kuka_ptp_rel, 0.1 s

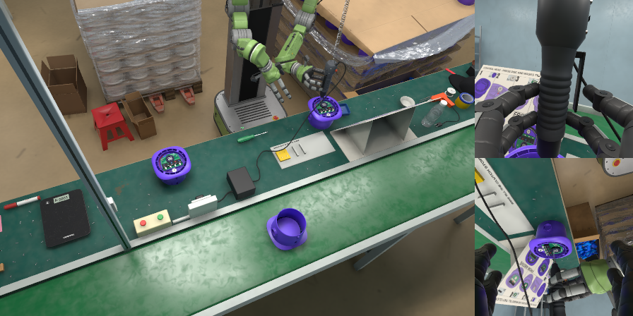R joints 14 -15 69 73 148 165 -51, 488 -146 254, 16 58 -80, -97 25 -1, 126, tips 18 -74 147, 18 74 147, -18 74 147, -18 -74 147. L joints -47 -30 54 65 55 82 -13, 531 55 249, 91 36 18, 36 -93 8, 47, tips 18 40 146, 18 -23 148, -18 -24 145, -18 19 146. Torso joints 687. Base. Camera 1423 -847 1400, -47 27 -84, 38 92 8

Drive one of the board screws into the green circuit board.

R: PTP_REL {A1 -0.12, A2 -0.13, A3 0.13, A4 0.09, A5 0.00, A6 0.00, A7 0.15}
L: PTP_REL {A1 0.04, A2 0.16, A3 -0.21, A4 -0.18, A5 -0.09, A6 0.01, A7 0.24}
L: GRIP(32.6)
